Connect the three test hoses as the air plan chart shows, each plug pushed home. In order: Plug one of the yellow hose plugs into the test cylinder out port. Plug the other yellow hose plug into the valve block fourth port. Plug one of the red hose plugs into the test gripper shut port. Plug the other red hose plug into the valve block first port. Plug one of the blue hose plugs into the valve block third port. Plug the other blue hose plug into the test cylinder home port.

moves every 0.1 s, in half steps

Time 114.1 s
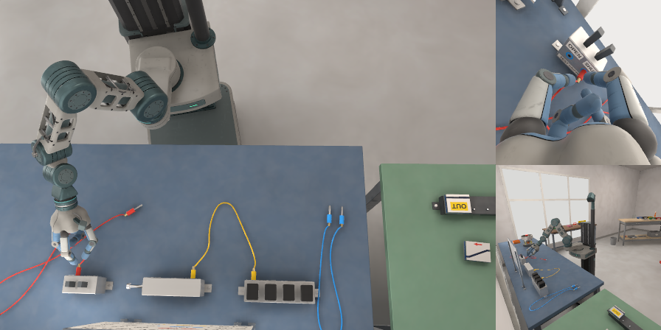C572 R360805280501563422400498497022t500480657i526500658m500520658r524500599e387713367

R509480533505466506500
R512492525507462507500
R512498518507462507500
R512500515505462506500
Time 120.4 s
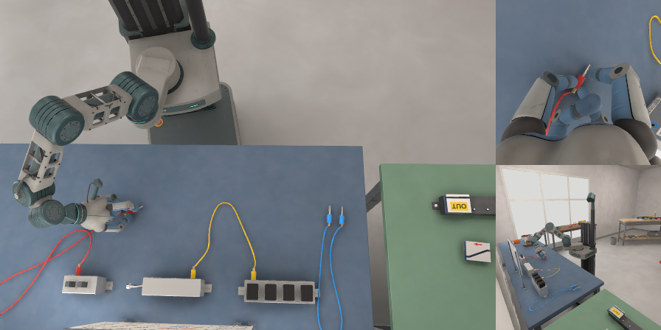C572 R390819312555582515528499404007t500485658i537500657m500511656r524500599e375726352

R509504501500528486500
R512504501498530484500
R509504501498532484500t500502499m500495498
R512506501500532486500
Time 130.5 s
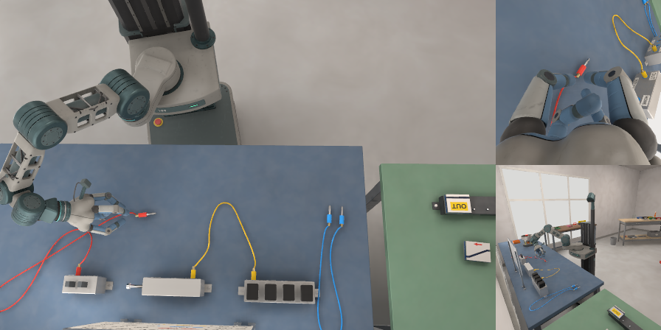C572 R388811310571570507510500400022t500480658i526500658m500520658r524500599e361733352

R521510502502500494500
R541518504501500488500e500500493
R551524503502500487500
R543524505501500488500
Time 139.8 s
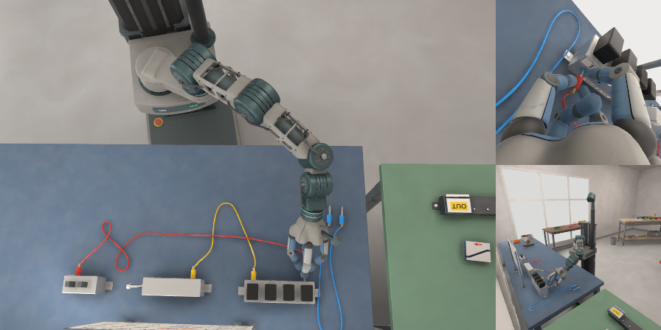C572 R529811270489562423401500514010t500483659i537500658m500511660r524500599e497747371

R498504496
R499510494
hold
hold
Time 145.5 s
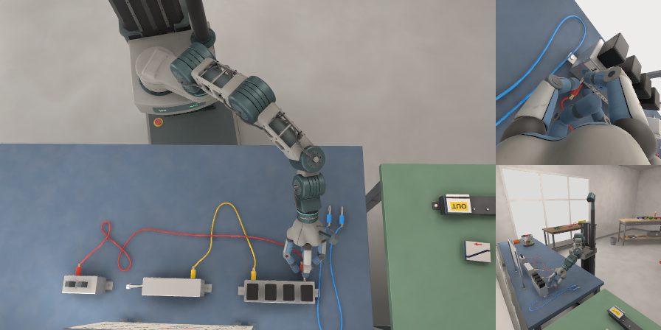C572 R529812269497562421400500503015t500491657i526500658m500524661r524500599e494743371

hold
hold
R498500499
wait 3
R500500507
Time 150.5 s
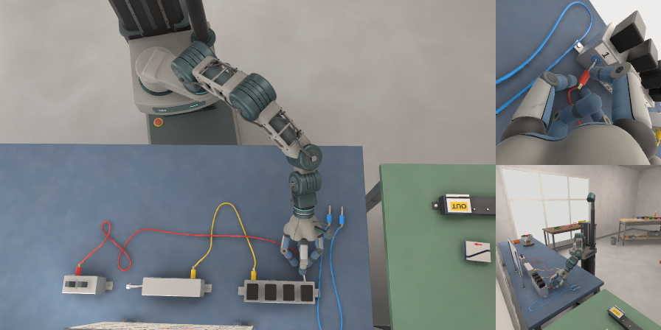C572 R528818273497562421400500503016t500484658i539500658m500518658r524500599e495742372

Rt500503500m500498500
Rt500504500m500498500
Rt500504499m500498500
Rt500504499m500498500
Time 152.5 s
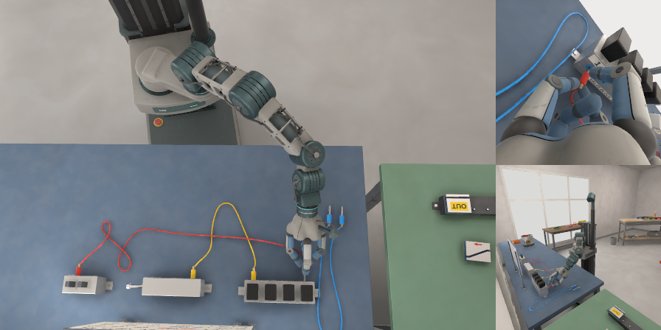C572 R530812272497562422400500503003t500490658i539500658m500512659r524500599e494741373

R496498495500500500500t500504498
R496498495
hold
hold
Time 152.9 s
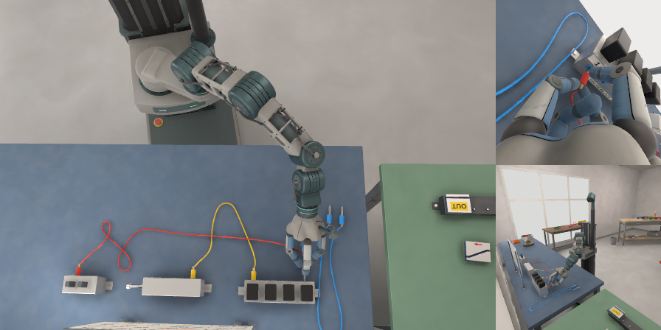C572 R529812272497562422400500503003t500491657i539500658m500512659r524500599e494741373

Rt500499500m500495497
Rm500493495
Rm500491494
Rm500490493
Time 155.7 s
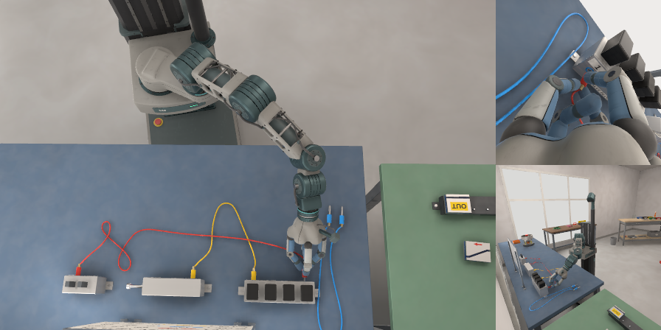C572 R530813270497563422400499503001t500492657i526500658m500512659r524500599e494743371

R493496486t500496502m500494496
Rt500495501i500500499m500492494
Rm500490493
R496496488t500500499i499500499m500490494
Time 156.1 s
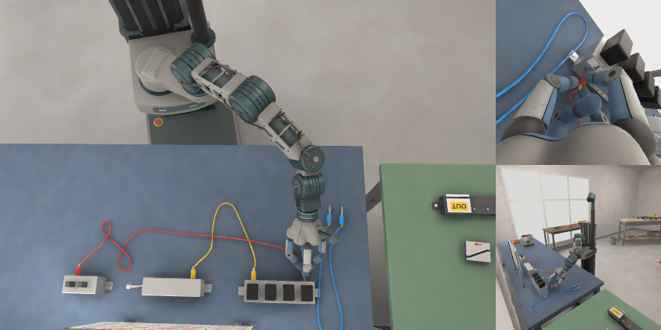C572 R529813269497563422400499503004t500486659i527500657m500509656r524500599e494743371

R500494483t500505498m500491496
R499494473
R499494463
R499494458t500506498i499500501m500501502
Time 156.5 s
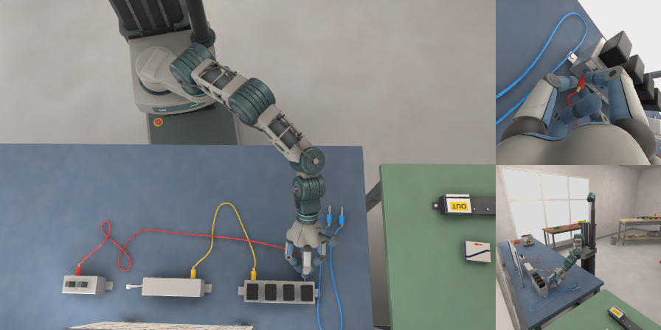C572 R529813267497562422400499503006t500486659i526500657m500511657r524500599e494745369

R500496476t500510497i500500502m500497501
R498496492t500513495i504500504m500495500
R498496499t500516493i508500505m500491498
R497498505t500517491i512500506m500486494
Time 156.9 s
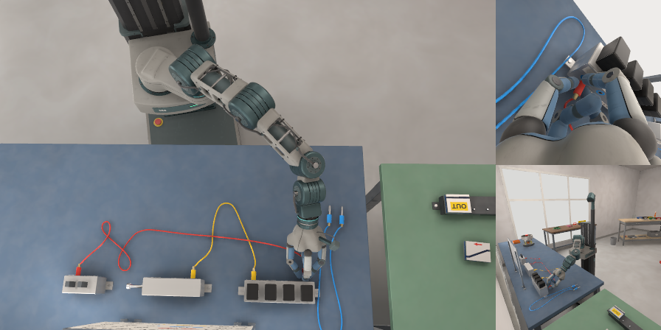C572 R529813265497562422400500503006t500489659i523500657m500514661r524500599e494746368

R498498511t500518489i515500505m500483490
R497496512
R496496509t500501499i501500499m500495496
Rt500500498i499500497m500494495
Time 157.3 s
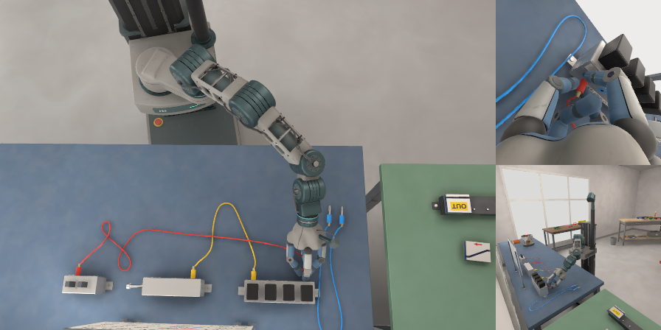C572 R530813266497562422400500503004t500491658i528500659m500513660r524500599e494745369

Rt500501497i499500496m500493495
Rt500505495i498500496m500490493
Rt500509494i498500499m500488493
Rt500513493i499500501m500487492
hold
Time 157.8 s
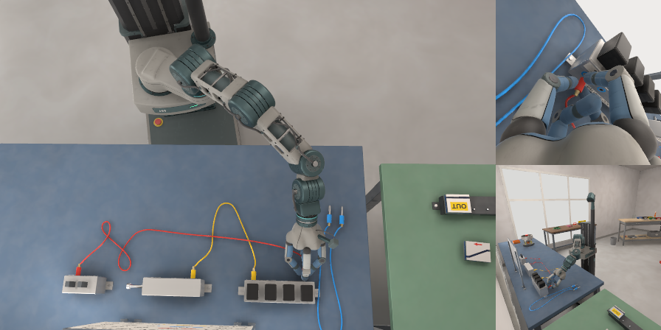C572 R529813266497562422400500503006t500487657i526500656m500511657r524500599e494744369

hold
Rt500492500i500500502m500510500
Rt500486500i500500503m500511500
Rt500482499m500511500
Rt500492500i499500501m500507500
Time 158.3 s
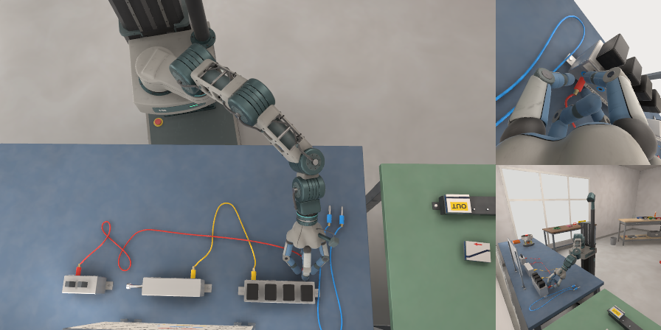C572 R529812267497562421400500503028t500474657i527500659m500521657r524500599e494744369

Rt500503500i500500499m500501500
Rt500508501m500498501
hold
Rt500504500i500500499m500498500
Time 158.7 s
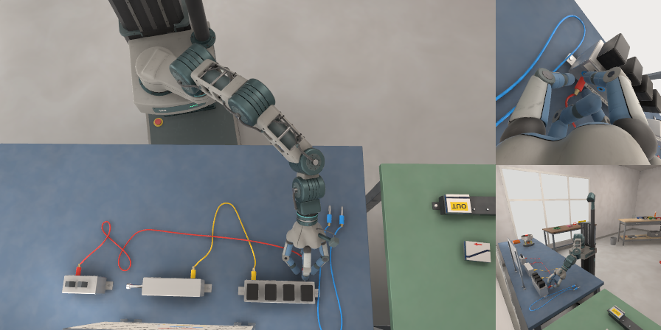C572 R529813267497562422400500503026t500477657i526500658m500522658r524500599e494744369

hold
Rt500501500
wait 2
R499498512
R500496522
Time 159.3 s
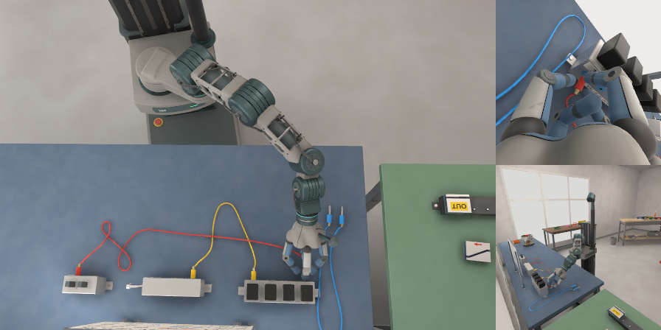C572 R529813268497562422400500503022t500480658i526500657m500520657r524500599e494743370

R501496520
hold
hold
hold
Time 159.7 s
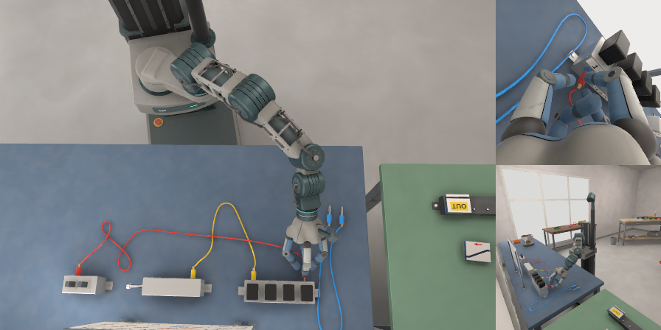C572 R529812270497562422400500503022t500480658i526500657m500520657r524500599e494742371

Rt500511499m500489500
Rt500512499m500488499
Rm500489499
Rt500506499m500493498
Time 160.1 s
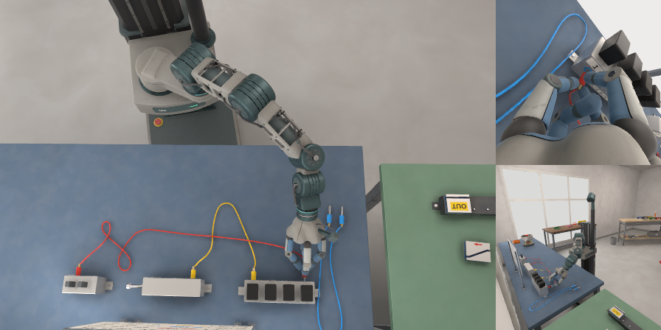C572 R529812270497562422400500503005t500489658i526500657m500513658r524500599e494742372

Rt500509498m500489496
Rt500511496m500485493
Rt500513494m500481490
Rt500514491m500478487
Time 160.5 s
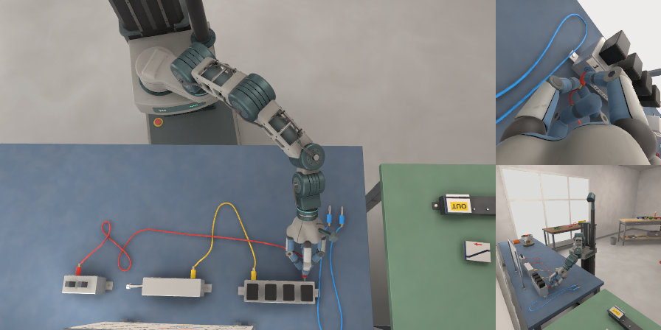C572 R530812270497562422400500503002t500491659i526500657m500512659r524500599e494742372

Rt500514489m500476485
Rt500515487
hold
hold
R500498500
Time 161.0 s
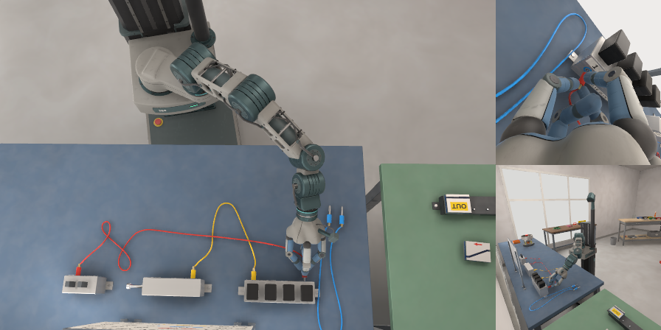C572 R529812270497562422400500503002t500490656i526500657m500510657r524500599e494742371

hold
hold
R503496499
hold
hold
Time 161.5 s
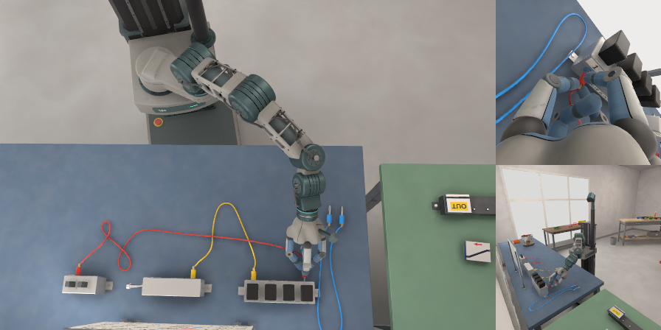C572 R529812270497562422400500504002t500490656i526500657m500510658r524500599e494742371

R501496491t500505501m500495497
R500496483t500507502m500493496
R498498474t500509501m500489494
R494498467t500510498m500484492
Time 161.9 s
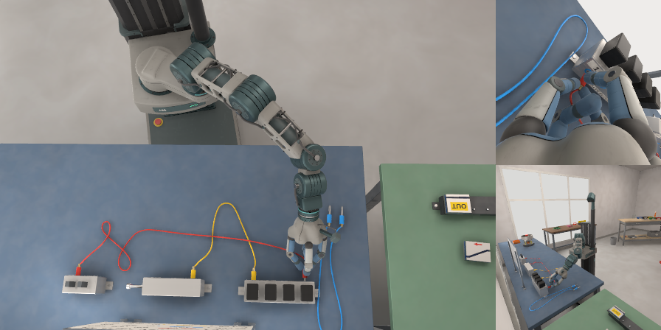C572 R531812270497563422400499503003t500492659i526500657m500514659r524500599e494743371

R491498460t500508495m500478488
R489498459t500507491
R489498466
R492496473t500500498m500492497
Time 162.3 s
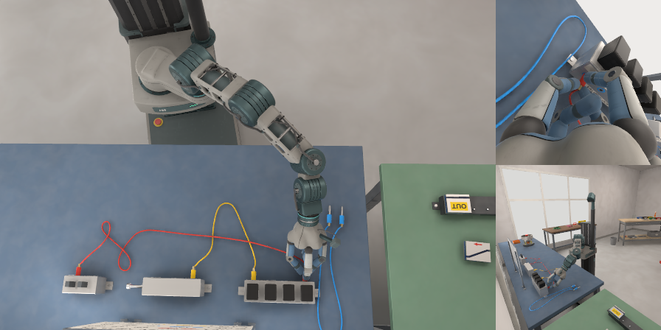C572 R530812267497563423400499503002t500490657i526500657m500511657r524500599e494745368

R495496479t500503498m500490496
R496496488t500505498m500487495
R496496495t500508497m500483494
R497496498t500511496m500483493
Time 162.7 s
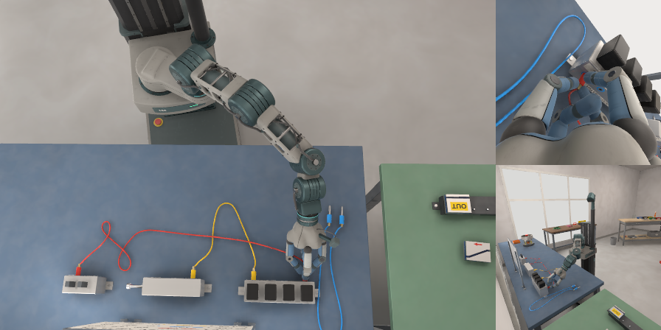C572 R529812267497563422400499503003t500488658i526500657m500510658r524500599e494744369

R498496499t500515494m500481490
hold
hold
hold
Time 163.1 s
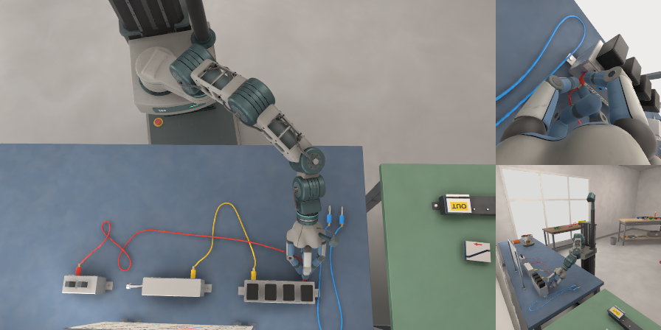C572 R529812267497562422400500503002t500489659i526500657m500510659r524500599e494743369

hold
Rt500484499m500511500
Rt500484497
R499498497t500484497m500511500
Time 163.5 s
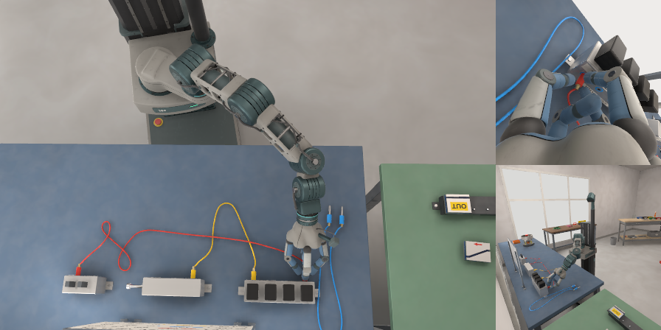C572 R529811267497562421400500503023t500476657i526500657m500518659r524500599e494743369

Rt500494500m500509500
Rt500503502m500502500
Rt500506501m500499499
Rt500506500
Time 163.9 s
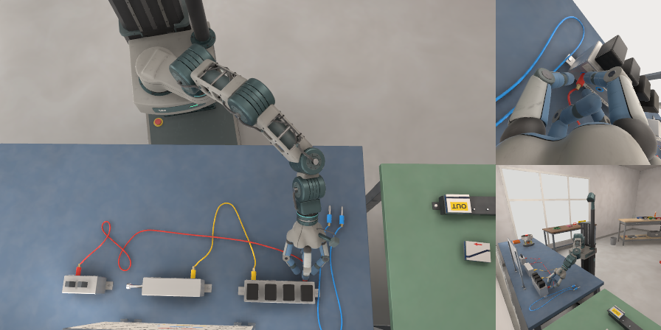C572 R529812267497562422400500503025t500477658i526500657m500522658r524500599e494744369

Rm500498499
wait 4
R498502499
hold
hold
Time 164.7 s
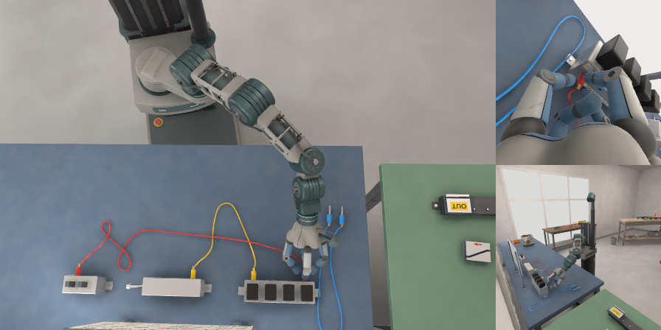C572 R529812267497562422400500503022t500480657i526500657m500520658r524500599e494744369

hold
R499482516
R496466534
R490452551503498499500
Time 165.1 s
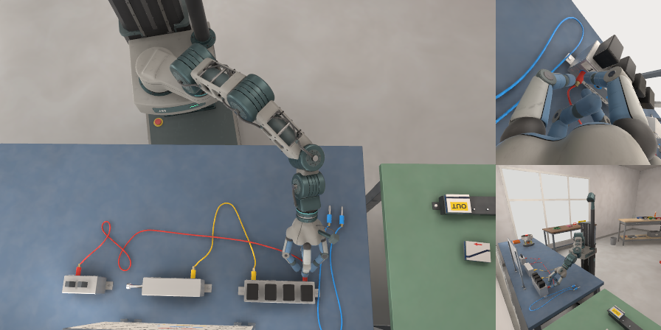C572 R529809270498562421400500503022t500480657i526500657m500520658r524500599e493739372

R478450560
R463452569504496501500
R449458574504492501500e455424566
R441462576506492502500
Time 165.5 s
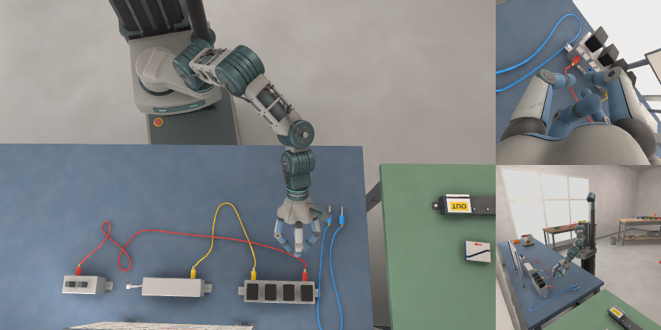C572 R522799284501564423400500499022t500480657i526500657m500520658r524500599e486723384

R441464576506494502500
R439466575507494500500
R439466575507492500500
R439464575507492500500
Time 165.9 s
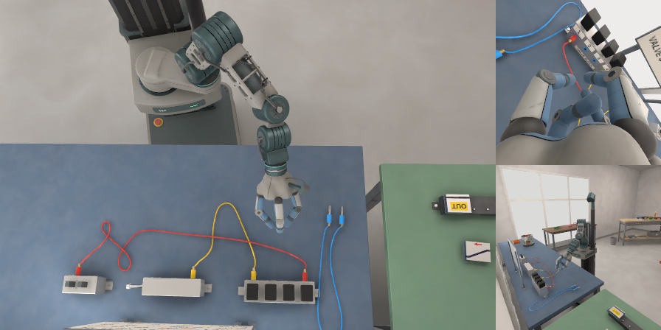C572 R509791301505566425400500493022t500480657i526500657m500520658r524500599e473711399

R441466573506492502500
R442466572506494502500
R447468568506494502500
R457474556506494502500
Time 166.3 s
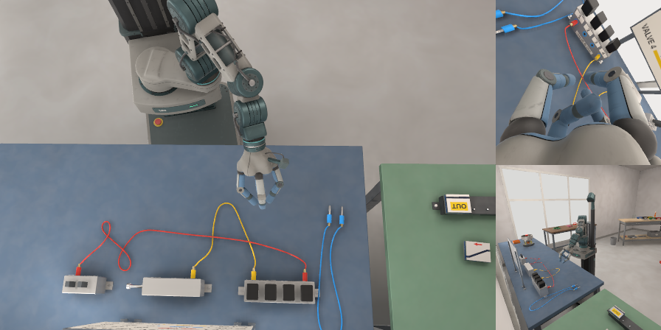C572 R498784316509569428401500488022t500480657i526500657m500520658r524500599e459704415

R469482539504496501500
R483492518
R494498505
R498500499502500501500
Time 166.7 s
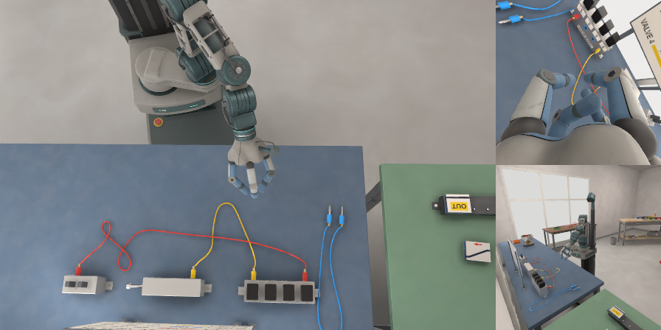C572 R493782322510570429401500486022t500480657i526500657m500520658r524500599e454704422

hold
hold
hold
B500500503
